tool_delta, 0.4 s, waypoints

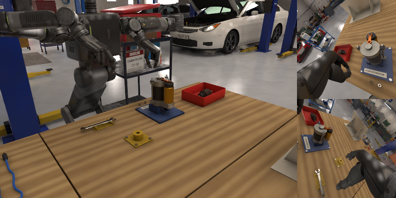R -198 230 871, 0 100 0, 97 0 -23, 92, tips 15 -7 124, 24 100 125, 6 100 125, -10 40 66, -22 39 59. L 17 294 1162, 0 100 0, -99 0 16, 1, tips 15 -35 124, 16 -58 126, 7 -45 63, -10 -43 56, -22 -42 51. Base. Camera 1312, -1 39 92, 100 2 0

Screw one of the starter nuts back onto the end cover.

R500500500500500500500t500500500i500500500m500500500r500500500l500500500 L542454488500499420499t501487496i502514494m500500500r500500500l501501500 B500500500
